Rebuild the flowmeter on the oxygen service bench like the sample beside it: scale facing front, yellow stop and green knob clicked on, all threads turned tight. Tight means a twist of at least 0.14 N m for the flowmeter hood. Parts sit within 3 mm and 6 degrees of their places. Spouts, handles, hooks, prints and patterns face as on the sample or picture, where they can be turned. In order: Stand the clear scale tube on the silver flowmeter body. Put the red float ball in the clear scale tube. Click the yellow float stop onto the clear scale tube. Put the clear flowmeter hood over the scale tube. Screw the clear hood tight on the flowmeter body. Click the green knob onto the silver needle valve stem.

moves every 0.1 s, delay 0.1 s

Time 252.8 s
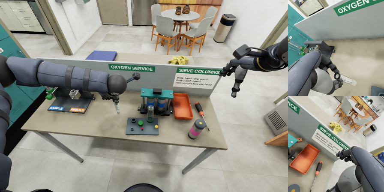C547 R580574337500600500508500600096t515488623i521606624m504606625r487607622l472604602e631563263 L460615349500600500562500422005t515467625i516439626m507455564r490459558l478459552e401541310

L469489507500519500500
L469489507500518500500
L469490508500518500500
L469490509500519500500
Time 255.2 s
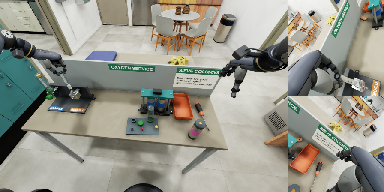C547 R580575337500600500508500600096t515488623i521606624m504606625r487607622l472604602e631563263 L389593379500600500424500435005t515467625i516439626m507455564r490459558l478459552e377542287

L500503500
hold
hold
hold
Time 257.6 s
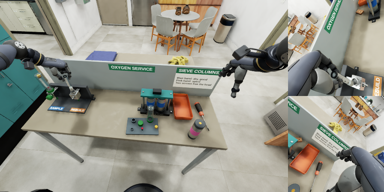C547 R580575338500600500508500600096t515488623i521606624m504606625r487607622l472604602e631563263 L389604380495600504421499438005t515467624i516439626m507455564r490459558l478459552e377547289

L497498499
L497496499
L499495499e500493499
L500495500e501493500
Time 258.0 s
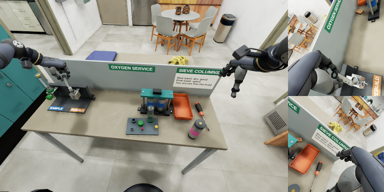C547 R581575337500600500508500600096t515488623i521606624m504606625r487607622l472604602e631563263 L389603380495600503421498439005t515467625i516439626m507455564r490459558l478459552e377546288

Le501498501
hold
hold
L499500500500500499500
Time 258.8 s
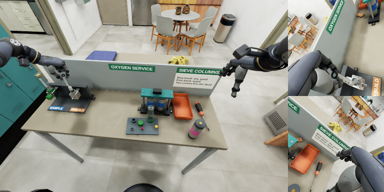C547 R580574337500600500508500600096t515488623i521606624m504606625r487607622l472604602e631563263 L388602380501600501421501439005t515467625i516439626m507455564r490459558l478459552e379545290

L498503501498500495500
L498504500
L499506500
L500505500
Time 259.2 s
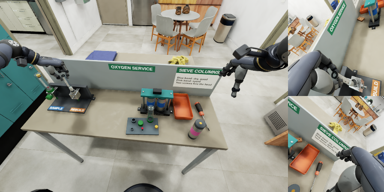C547 R580574337500600500508500600096t515488623i521606624m504606625r487607622l472604602e631563263 L388603380506600499421505439005t515467625i516439626m507455564r490459558l478459552e381547292

L500505500
L500507500
L499508500
L499510500
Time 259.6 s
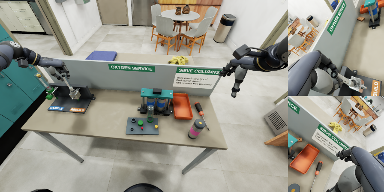C547 R580574338500600500508500600096t515488623i521606624m504606625r487607622l472604602e630563264 L388604381506600500421505439005t515467624i516439626m507455564r490459558l478459552e381548293

L498511500
L499510500
L499509500
hold
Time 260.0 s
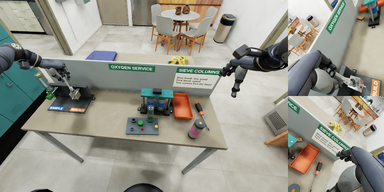C547 R580574337500600500508500600096t515488623i521606624m504606625r487607622l472604602e631563263 L388606381506600500421505439005t515467624i516439626m507455564r490459558l478459552e381549293

L499507501
hold
L499507500
hold
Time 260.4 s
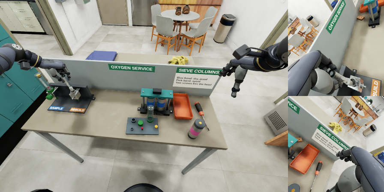C547 R580574338500600500508500600096t515488623i521606624m504606625r487607622l472604602e630563264 L388606381506600500421505439005t515467625i516439626m507455564r490459558l478459552e381550294

hold
L498502499
L498498498
L498496497
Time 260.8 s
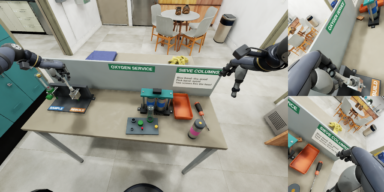C547 R580574337500600500508500600096t515488623i521606624m504606625r487607622l472604602e631563263 L387606380506600500421505439005t515467625i516439626m507455564r490459558l478459552e381549293

L498494497
L499494498
L500497499
hold
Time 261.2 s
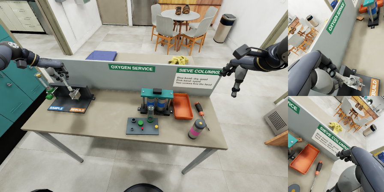C547 R580574337500600500508500600096t515488623i521606624m504606625r487607622l472604602e631563263 L387604379506600500421505439005t515467625i516439626m507455564r490459558l478459552e380548292

hold
L503500500
L506500499499500499500
L506501499
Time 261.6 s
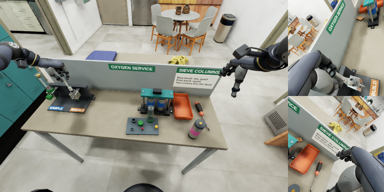C547 R580574337500600500508500600096t515488623i521606624m504606625r487607622l472604602e631563263 L388604379506600499421505439005t515467625i516439626m507455564r490459558l478459552e380548291

L504504500
L501505500
L500504500
L499504500
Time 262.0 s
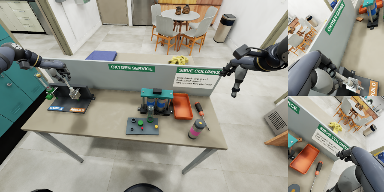C547 R580574337500600500508500600096t515488623i521606624m504606625r487607622l472604602e631563263 L389606379507600498421505439005t515467625i516439626m507455564r490459558l478459552e380549291

L500504500
L500504500
L501505500
L500505500
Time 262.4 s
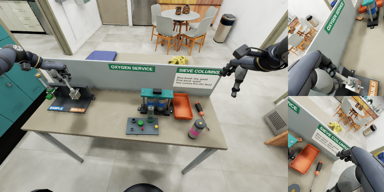C547 R580574337500600500508500600096t515488623i521606624m504606625r487607622l472604602e631563263 L389607379507600499421505438005t515467625i516439626m507455564r490459558l478459552e380550292

L500505500
L500503500
L500502499
hold
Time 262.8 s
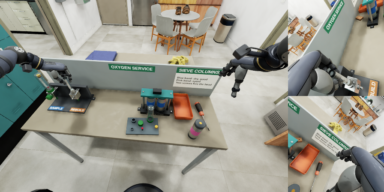C547 R580574337500600500508500600096t515488623i521606624m504606625r487607622l472604602e631563263 L389609379507600499421505438005t515467625i516439626m507455564r490459558l478459552e380551292

hold
hold
L500502500500498500500
L500501499500497500500
L499501499500497500500
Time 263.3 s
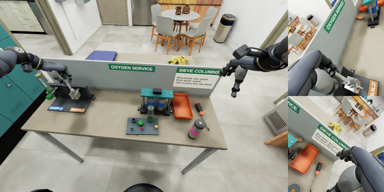C547 R580574337500600500508500600096t515488623i521606624m504606625r487607622l472604602e631563263 L389609379507600499422505437005t515467625i516439626m507455564r490459558l478459552e380551291

L499501499500497500500
L500501500
hold
hold
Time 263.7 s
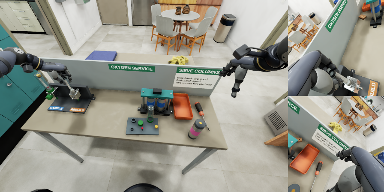C547 R580574337500600500508500600096t515488623i521606624m504606625r487607622l472604602e631563263 L389609379507600499424505435005t515467625i516439626m507455564r490459558l478459552e378550290

Lt501496499i500504499
Lt499500500i500501500
Lt500502500i500498500
Lt500503500i500497500
Lt501504500i500496500
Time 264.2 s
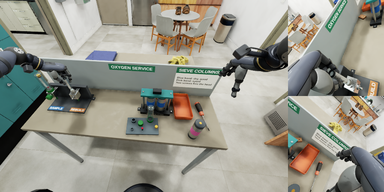C547 R580574337500600500508500600096t515488623i521606624m504606625r487607622l472604602e631563263 L389609379507600499424505435007t515468625i516438626m507455564r490459558l478459552e378550290

Lt500504500i499496500m500500502r500500502l500500502
Lm500501506r500502503l500501504
Lm500500505r500501506
Lm500501506l501503504
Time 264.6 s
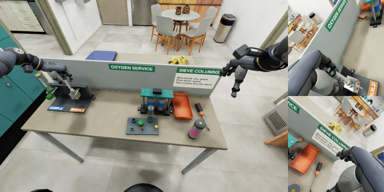C547 R580574337500600500508500600096t515488623i521606624m504606625r487607622l472604602e631563263 L389609379507600499424505435013t515472625i515434626m507455566r490459559l478459554e378550290

Lm500500505r500500504l501501503
Lm500501504l501501503
Lr500500502
L500499500
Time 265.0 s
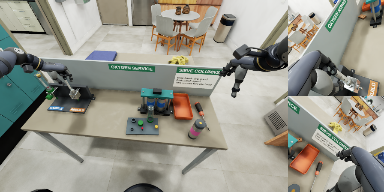C547 R580574337500600500508500600096t515488623i521606624m504606625r487607622l472604602e631563263 L389609379507600499424505435013t515473625i515433626m507457573r490460565l479461559e378550290

hold
L500495500e499494500
L500487500
L501478499m499500501
L502471498
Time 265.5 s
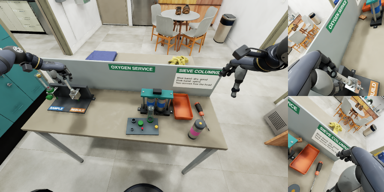C547 R580575337500600500508500600096t515488623i521606624m504606625r487607622l472604602e631563263 L389607379507600499424505435013t515473625i515433626m507457574r490460566l479461559e378549289

L509468494500500501500
L521470487
L532481481500499501500
L539498476e486494476
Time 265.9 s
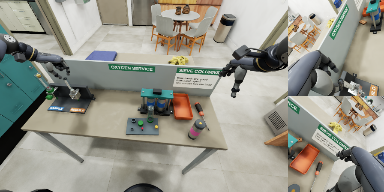C547 R580575337500600500508500600096t515488623i521606624m504606625r487607622l472604602e631563263 L394594376506600499424504435013t515473625i515433626m506457574r490460566l479461559e375544285

L543512474500499500500
L544519475500499500500
L543521475
L543520476500500500500
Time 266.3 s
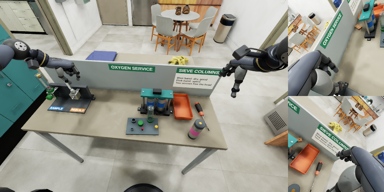C547 R580575337500600500508500600096t515488623i521606624m504606625r487607622l472604602e631563263 L411597366505600500426503433013t515473625i515433626m506457574r490460566l479461559e370543276

L544520476500499501500
L544520476e502498503
L544520478e503496506
L545520479500499500500
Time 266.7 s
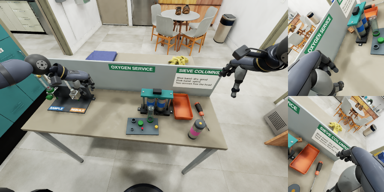C547 R580574337500600500508500600096t515488623i521606624m504606625r487607622l472604602e631563263 L430606355504600500426502433013t515473625i515433626m506457574r490460566l479461559e369544274

L545521480
L545521480500499500500
L545520482500499501500
L546521482
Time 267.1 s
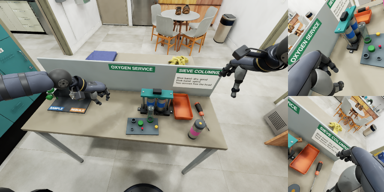C547 R580575337500600500508500600096t515488623i521606624m504606625r487607622l472604602e631563263 L450615347503600500427502432013t515473625i515433626m506457574r490460566l479461559e373543281

L546521483e523507531
L546521484500499500500
L546520486501498501500
L545520486
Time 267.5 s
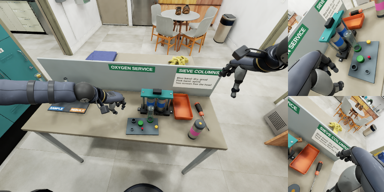C547 R580575337500600500508500600096t515488623i521606624m504606625r487607622l472604602e631563263 L470624339502600499427501431013t515473625i515433626m506457574r490460566l479461559e382547294

L543519487
L539518488500499500500e531520523
L533519491e530519519
L525522492e524520513
